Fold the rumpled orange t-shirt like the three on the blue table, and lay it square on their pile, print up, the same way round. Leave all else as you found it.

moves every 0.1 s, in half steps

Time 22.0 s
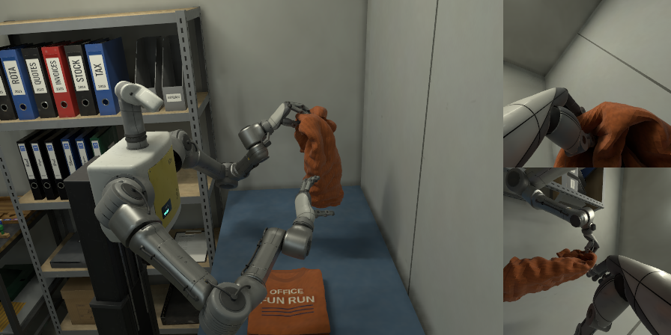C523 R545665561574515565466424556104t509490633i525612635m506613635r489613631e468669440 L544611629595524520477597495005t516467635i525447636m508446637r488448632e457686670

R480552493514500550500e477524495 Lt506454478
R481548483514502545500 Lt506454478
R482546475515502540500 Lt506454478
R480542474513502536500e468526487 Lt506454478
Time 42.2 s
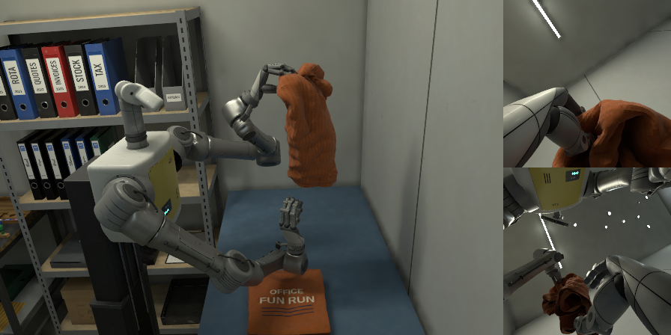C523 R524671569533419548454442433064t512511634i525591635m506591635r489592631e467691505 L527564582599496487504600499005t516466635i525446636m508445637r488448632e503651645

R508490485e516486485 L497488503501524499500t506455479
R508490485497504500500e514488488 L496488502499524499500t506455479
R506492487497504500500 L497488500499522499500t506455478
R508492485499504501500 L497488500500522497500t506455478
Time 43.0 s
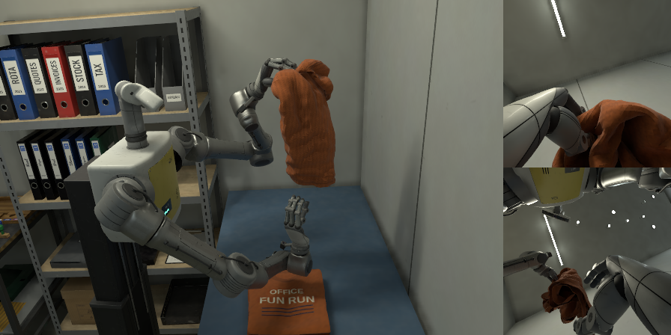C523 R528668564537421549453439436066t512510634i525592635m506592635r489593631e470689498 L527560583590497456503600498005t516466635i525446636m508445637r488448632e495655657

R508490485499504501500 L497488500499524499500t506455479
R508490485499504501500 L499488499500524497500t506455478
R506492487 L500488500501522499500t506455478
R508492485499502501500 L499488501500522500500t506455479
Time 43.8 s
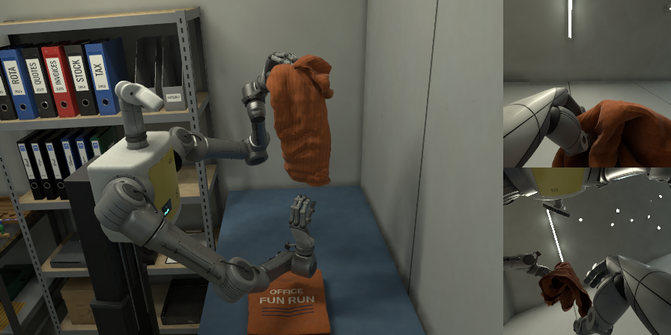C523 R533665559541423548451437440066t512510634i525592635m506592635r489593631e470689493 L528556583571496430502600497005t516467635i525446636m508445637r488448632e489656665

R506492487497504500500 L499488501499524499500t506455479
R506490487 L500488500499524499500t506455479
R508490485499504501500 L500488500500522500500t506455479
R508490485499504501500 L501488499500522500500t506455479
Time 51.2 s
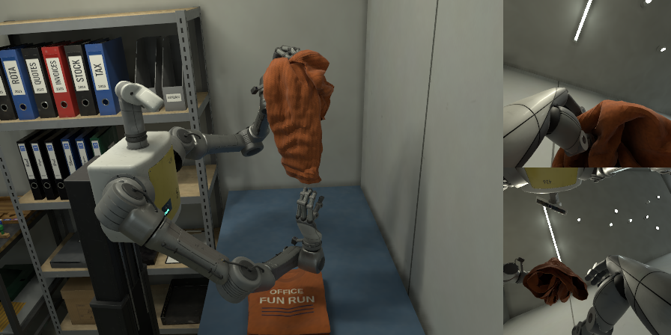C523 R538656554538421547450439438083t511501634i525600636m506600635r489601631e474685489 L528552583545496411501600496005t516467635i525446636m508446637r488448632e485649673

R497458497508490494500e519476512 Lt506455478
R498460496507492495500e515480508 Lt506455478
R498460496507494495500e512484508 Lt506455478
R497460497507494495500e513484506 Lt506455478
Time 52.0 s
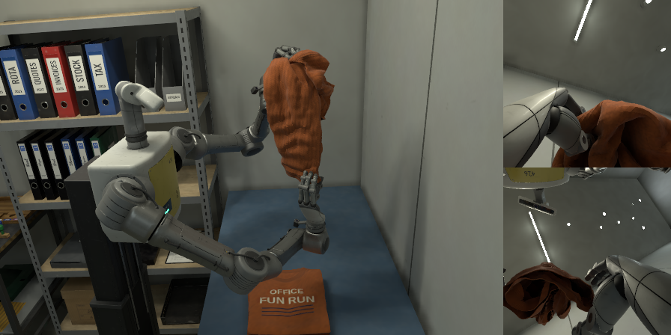C523 R538640554529414543453448428083t511501634i525600636m506600635r489601631e479679490 L528552583545496411501600496005t516467635i525446636m508446637r488448632e485649673

R497480497 Lt506455478
Lt506455478
Lt506455478
Lt506455478
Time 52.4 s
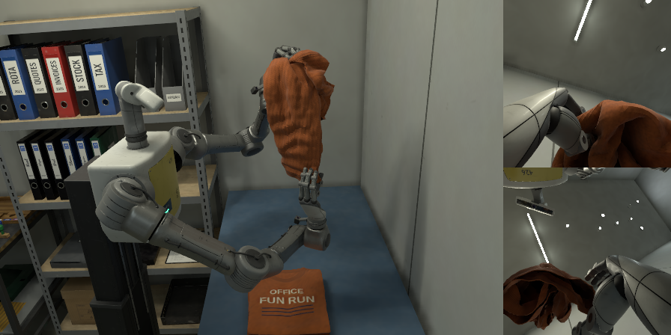C523 R538638554527414542453450427083t511501634i525600636m506600635r489601631e480678490 L528552583545496411501600496005t516467635i525446636m508446637r488448632e485649673

Lt506455478
Lt506455478
Lt506455478
Rt501504500i500498500m500497500r500498500 Lt506455478
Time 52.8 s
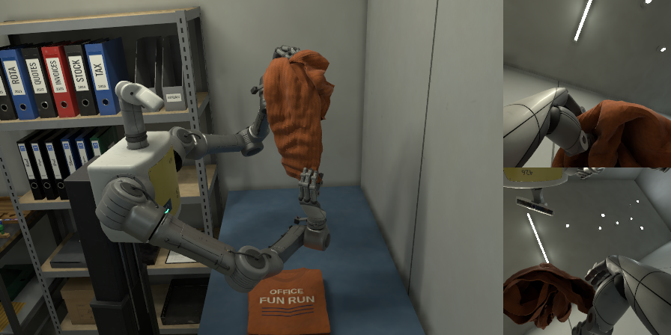C523 R538638554527414542453450427083t511501634i525600636m506600635r489601631e480678490 L528552583545496411501600496005t516467635i525446636m508446637r488448632e485649673

Rt501506500i500496500m500495500r500495500 Lt506455478
Rt501506500i500495500m500495500 Lt506455478
Rt501506500i500495500m500495500r500495500 Lt506455478
Rt501505500i500495500m500495500r500495500 Lt506455478
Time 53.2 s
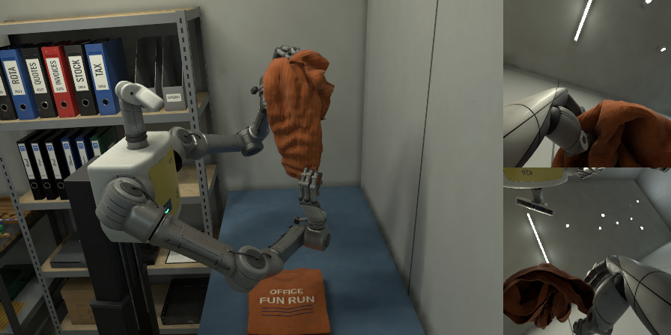C523 R538638554527414542453450427069t512509634i525594635m506594635r489595631e480678490 L528552583545496411501600496005t516467635i525446636m508446637r488448632e485649673

Rt501505500i500495500m500495500r500495500 Lt506455478
Rt501505500i500495500m500495500r500495500 Lt506455478
Rt501505500i500495500m500495500r500495500 Lt506455478
Rt501504500i500495500m500495500r500495500 Lt506455478
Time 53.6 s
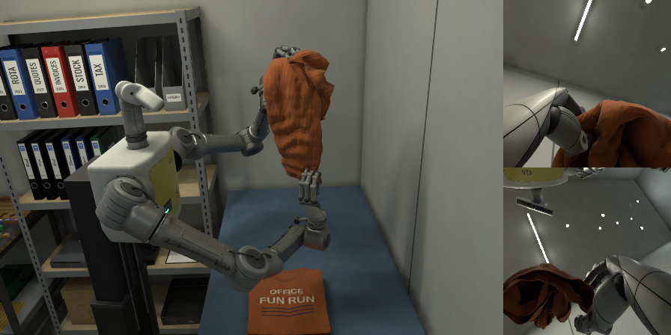C523 R538638554527414542453450427056t513515634i525588636m506587635r489588631e480678490 L528552583545496411501600496005t516467635i525446636m508446637r488448632e485649673

Rt501504500i500495500m500495500r500495500 Lt506455478
Rt501504501i500495500m500495500r500495500 Lt506455478
Ri500495500m500495500r500495500 Lt506455478
Rt501504500i500495500m500495500r500495500 Lt506455478
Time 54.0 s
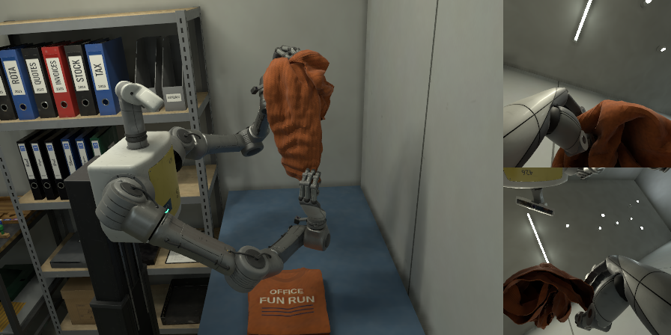C523 R538638554527414542453450427047t513519634i525582636m506582635r489583631e480678490 L528552583545496411501600496005t516467635i525446636m508446637r488448632e485649673

Rt501504500i500495500m500495500r500495500 Lt506455478
Rt501505500i500495500m500495500r500495500 Lt506455478
Rt501504500i500495500m500495500r500495500 Lt506455478
Rt501504500i500495500m500495500r500495500 Lt506455478
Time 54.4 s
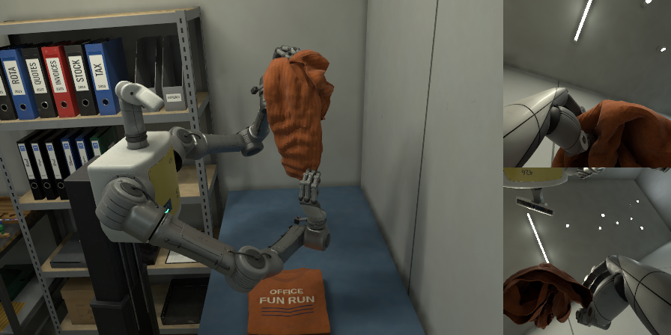C523 R538638554527414542453450427034t514525634i525575636m506574635r489575631e480678490 L528552583545496411501600496005t516467635i525446636m508446637r488448632e485649673

Rt501504500i500495500m500495500r500495500 Lt506455478
Rt501504500i500495500m500495500r500495500 Lt506455478
Rt501504500i500494500m500495500r500495500 Lt506455478
Rt501505500i500494500m500495500r500495500 Lt506455478
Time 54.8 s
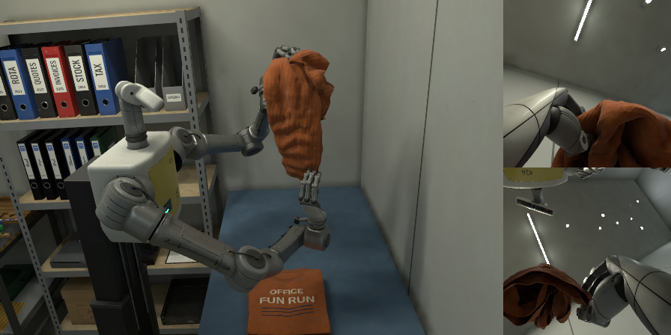C523 R538638554527414542453450427022t515530634i525568636m506568636r489569631e480678490 L528552583545496411501600496005t516467635i525446636m508446637r488448632e485649673

Ri500494500m500495500r500495500 Lt506455478
Rt501504500i500494500m500495500r500495500 Lt506455478
Rt501504500i500494500m500494500r500495500 Lt506455478
Rt501505500i500494500m500494500r500495500 Lt506455478
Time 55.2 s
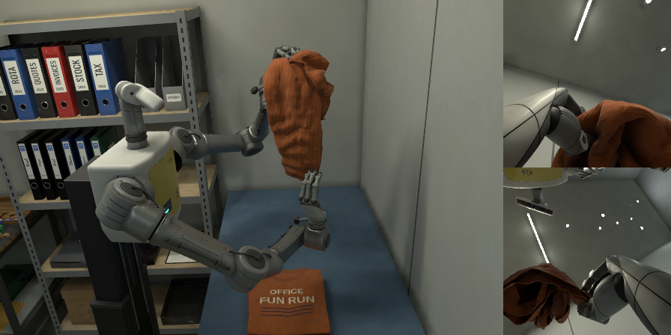C523 R538638554527414542453450427010t516535634i525560636m506561636r489562632e480678490 L528552583545496411501600496005t516467635i525446636m508446637r488448632e485649673

Rt501505500i500494500m500494500r500494500 Lt506455478
Rt501505500i500493499m500494499r500494500 Lt506455478
Rt501505500i500493498m500494499r500494500 Lt506455478
Rt501505500i500495499m500495500r500494500 Lt506455478
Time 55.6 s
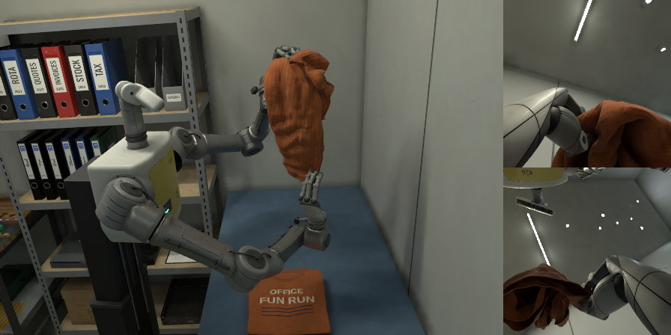C523 R538638554527414542453450427000t517539635i526554636m506555636r489555632e480678490 L528552583545496411501600496005t516467635i525446636m508446637r488448632e485649673

Rt501506500 Lt506455478
Rt501508498i498496499m500497499 Lt506455478
Rt503525491i496487495m500492496 Lt506455478
Rt505538482i494479490m499487493 Lt506455478
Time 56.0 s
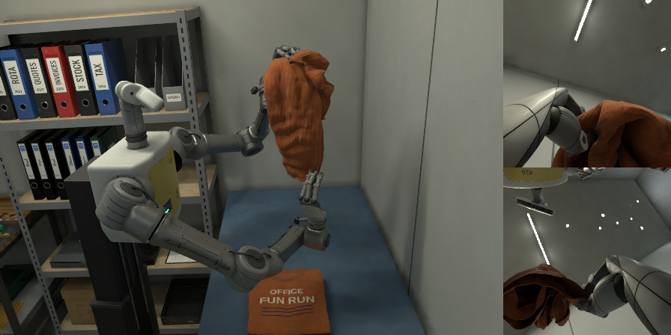C523 R538638554527414542453450427000t517539635i525554636m507554637r489552632e480678490 L528552583545496411501600496005t516467635i525446636m508446637r488448632e485649673

Rt506544477i493476488m498485492 Lt506455478
Rt506544477 Lt506455478
Rt506544477 Lt506455478
Rt506544477i493476488m496484491 Lt506455478
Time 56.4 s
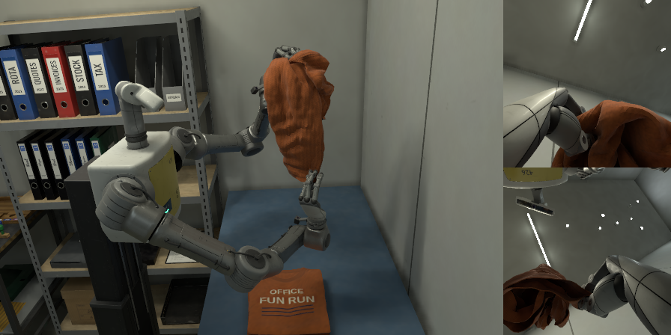C523 R538638554527414542453450427000t517540635i526553635m509555637r489552632e480678490 L528552583545496411501600496005t516467635i525446636m508446637r488448632e485649673

Rt506544477 Lt506455478
Rt506544477 Lt506455478
Rt506544476 Lt506455478
Rt506544477 Lt506455478
Rt506544477 Lt506455478
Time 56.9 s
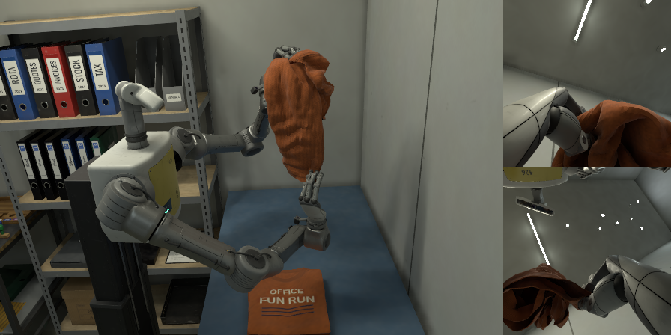C523 R538638554527414542453450427000t517540635i525553635m506552636r489552632e480678490 L528552583545496411501600496005t516467635i525446636m508446637r488448632e485649673

Rt506544477 Lt506455478
Rt506544477 Lt506455478
Rt506544477 Lt506455478
Rt506544477 Lt506455478
Rt506544477 Lt506455478
Rt506544477 Lt506455478
Rt506544477 Lt506455478
Rt506544477 Lt506455478
Rt506544477 Lt506455478
Rt506544477 Lt506455478
Rt506544477 Lt506455478
Rt506544477 Lt506455478
Rt506544477 Lt506455478
Rt506544477 Lt506455478
Rt506544477 Lt506455478
Rt506544477 Lt506455478
Rt506544477 Lt506455478
Rt506544477 Lt506455478
Rt506544477 Lt506455478
Rt506544477 Lt506455478
Rt506544477 Lt506455478
Rt506544477 Lt506455478
Rt506544477 Lt506455478
Rt506544477 Lt506455478
Rt506544477 Lt506455478
Rt506544477 Lt506455478
Rt506544477 Lt506455478
Rt506544477 Lt506455478
Rt506544477 Lt506455478
Rt506543477 Lt506455478
Rt506543477 Lt506455478
Rt506544477 Lt506455478
Rt506544477 Lt506455478
Rt506544477 Lt506455478
Rt506543477 Lt506455478
Rt506543477 Lt506455478
Rt506543477 Lt506455478
Rt506543477 Lt506455478
Rt506543477 Lt506455478
Rt506543477 Lt506455478
Rt506543477 Lt506455478
R497492506499498501500t506543477 L502498504t506455478
R498484517497496503500t506543477 L512498516501496499500t506455478
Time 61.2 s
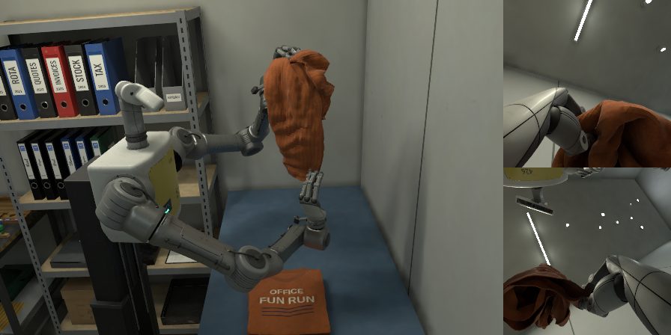C523 R538638554527414543454449427000t517540635i525554636m506553636r489552632e480678490 L529552583545496411501600496005t516467635i525446636m508446637r488448632e484649674

R499470534493496505500t506543477 L527498535501492499500t506455478
R500458548487494505500t506543477e515476508 L541498550500488500500t506455478
R501450555485494508500t506543477e520470505 L548496557500486500500t506455478
R501448552485492508500t506543477 L550496556501484501500t506455478
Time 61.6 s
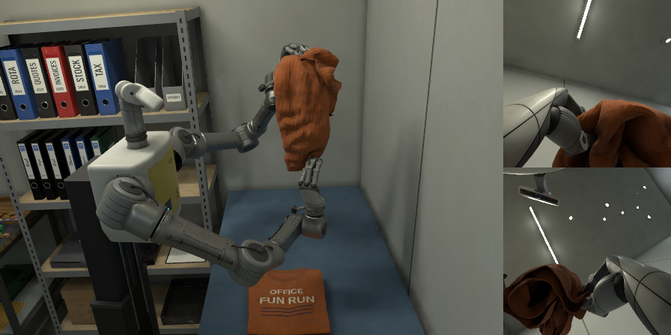C523 R539629565529419551459441430000t517541635i525554636m506553636r489552632e482674491 L539552594552497415501600497005t516467635i525446636m508446637r488448632e480646679

R501448550485492508500t506543477 L548496554501484501500t506455478
R501446550485492508500t506543477 L545498552501486501500t506455478
R500444548485494508500t506543477 L546498550501486499500t506455478
R500442548485494508500t506543477 L544496550501484499500t506455478
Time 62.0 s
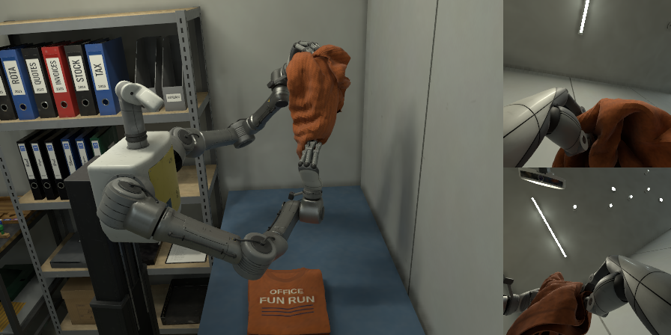C523 R540619576530427561466432435000t517541635i525554636m506553636r489552632e486668491 L549552606561498420501600498005t516467635i525446636m508446637r488448632e476643683

R501442544485494508500t506543477e520462505 L543496547500484500500t506455478
R499440543485492508500t506543477e521458503 L542496546501484501500t506455478
R498438538486492506500t506543477e519458503 L540498545501484501500t506455478
R499438537485494508500t506543477e519460503 L539498543503484500500t506455478
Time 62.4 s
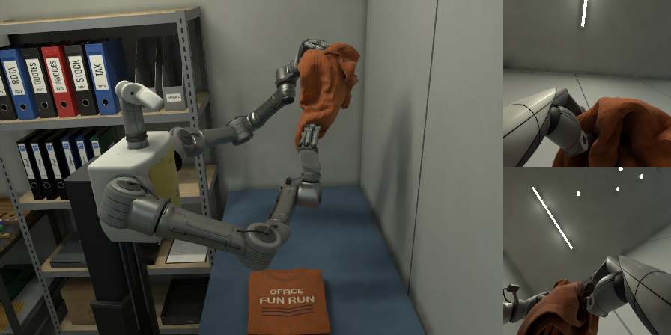C523 R541607586530435569474424440000t517541635i525554636m506553636r489552632e489661492 L559552616569499428500600499005t516467635i525446636m508446637r488448632e474640685

R499436534485496508500t506543477 L537496542501486501500t506455478
R497436533482496508500t506543477 L536498541503488503500t506455478
R497434533482498508500t506543477 L536500538504488504500t506455478
R497432530482500508500t506543477 L534504537506488505500t506455478
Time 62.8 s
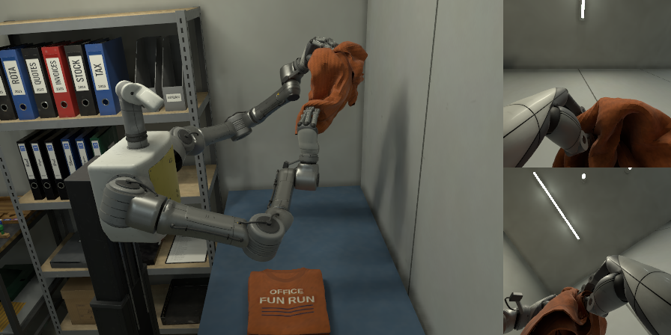C523 R541595594532445577479416449000t517541635i525554636m506553636r489552632e493653491 L568553625575503434498600502005t516467635i525446636m508446637r488448632e473635687

R497430530482500508500t506543477e515452498 L532508537505490507500t506455478
R496430529481500507500t506543477e517444496 L532510537503490506500t506455478
R496426529481502507500t506543477e515442498 L533514535504488504500t506455478
R498426526482502508500t506543477e513444501 L533516532506488505500t506455478
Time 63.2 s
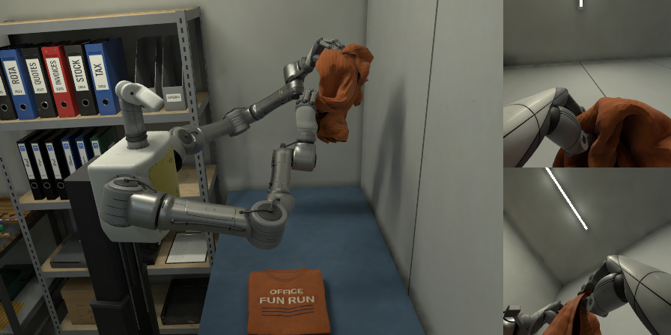C523 R542581601535458584484409461000t517541635i525554636m506553636r489552632e496643490 L576556633579508440493600504005t516467635i525446636m508446637r488448632e471631689

R498424523482500508500t506543477e511444502 L531518531505490507500t506455478
R495422523482500508500t506543477e510438501 L528518531505490507500t506455478
R494420522482502508500t506543477e510426501 L528522528506490505500t506454478
R495418520481502507500t506543477e507420498 L527522527506490505500t506454478
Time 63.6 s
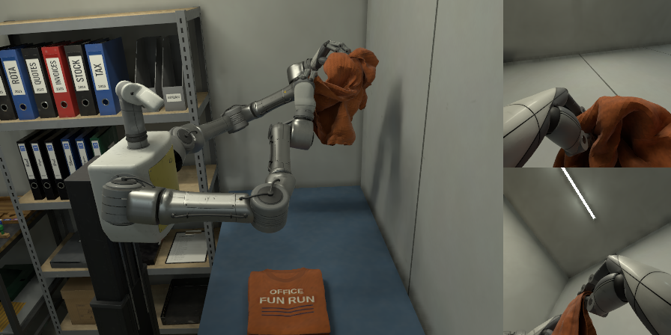C523 R542567607537471588489404473000t517541635i525554636m506553636r489552632e498630490 L583561640583514445488599507005t516467635i525446636m508446637r488448632e470628690

R495426514482500508500t506543477 L522520523504490504500t506454478
R495442509486500506500t506543477 L515516516504492504500t506454478
R496462502t506543477 L506510508503494503500t506454478
R497482497496502502500t506543477 L499500501t506454478
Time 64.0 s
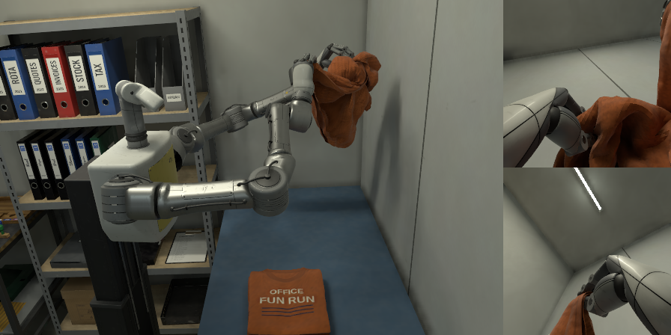C523 R542557610537479590492402481000t517541635i525554636m506553636r489552632e498617489 L587564644585517450485599509005t516467635i525446636m508446637r488448632e469627690

Rt506543477 Lt506454478
R496498496500500500500t506543477 Lt506454478
Rt506543477 Lt506454478
Rt506543477 Lt506454478
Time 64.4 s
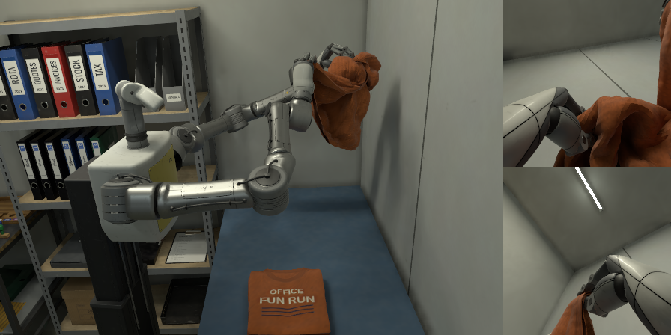C523 R542557610538480590493402481000t517541635i525554636m506553636r489552632e498616489 L587564644585517450485599509005t516467635i525446636m508446637r488448632e469627690

Rt506543477 Lt506454478
Rt506543477 Lt506454478
Rt506543477 Lt506454478
Rt506543477 Lt506454478
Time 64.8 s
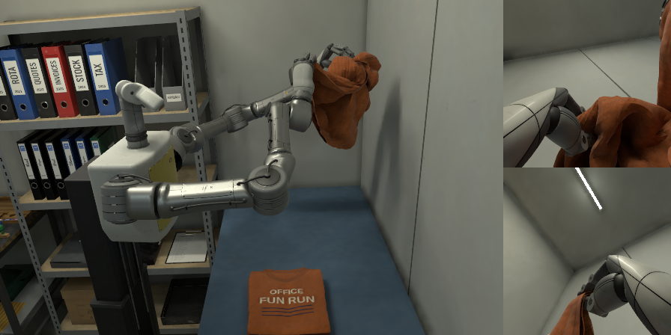C523 R542557610538480590493402481000t517541635i525554636m506553636r489552632e498616489 L587564644585517450485599509005t516467635i525446636m508446637r488448632e469627690

R494496495t506543477 Lt506454478
Rt506543477 Lt506454478
Rt506543477 Lt506454478
Rt506543477 Lt506454478
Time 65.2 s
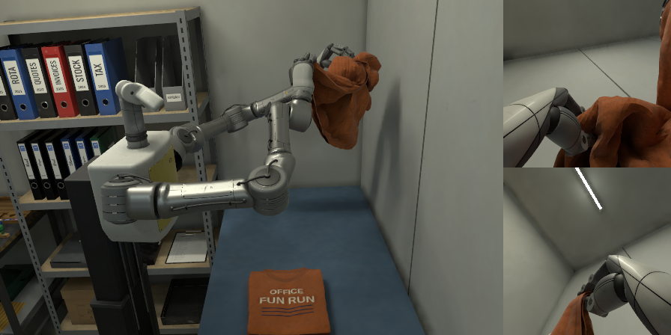C523 R542557609538480590493402481000t517541635i525554636m506553636r489552632e498616488 L587564644585517450485599509005t516467635i525446636m508446637r488448632e469627690

Rt506543477 Lt506454478
Rt506543477 Lt506457480i494521489m498513492r500504498
Rt506543477 Lt502478492i499501498m499495498r500487501
Rt506543477 Lt497510500i502471503m501473501r500468502
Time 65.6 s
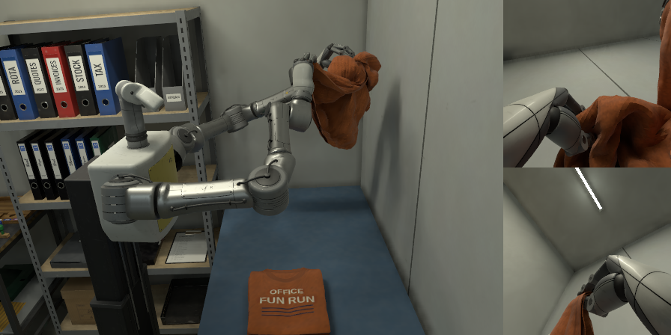C523 R542557609538480590493402481000t517541635i525554636m506553636r489552632e498616488 L587564644585517450485599509006t516466635i525444636m504443637r488445632e469627690

Rt506543477 Lt495528499i501458500m502464499r501458500
Rt506543477 Lt494535499i499465498m501470498r501470498
Rt506543477 Lt496526497m500482498r500487497
Rt506543477 L497498497t499507499i499496499m500493499r500496498
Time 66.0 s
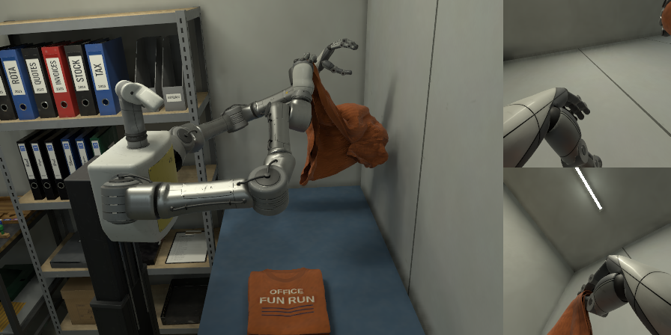C523 R542557609538480590493402481000t517541635i525554636m506553636r489552632e498616488 L587564644585517450485599509079t511499633i525403635m506404635r489404631e469627690

Rt506543477 Lt500498501
Rt506543477 Lr500499500
Rt506543477
Rt506543477
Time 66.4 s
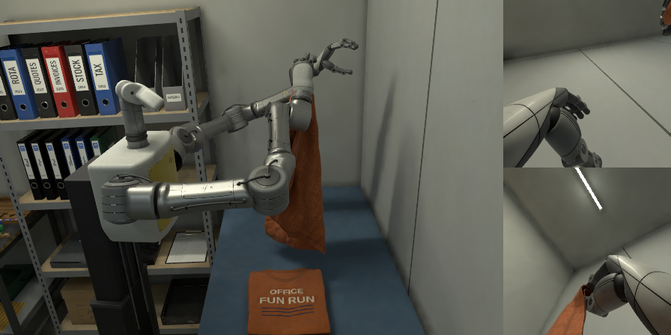C523 R541557609538480590493402481000t517541635i525554636m506553636r489552632e498616488 L587564644585517450485599509076t511495634i525403636m506404635r489403631e469627690

Rt506543477 Lt500499500
Rt506543477
Rt506543477
Rt506543477
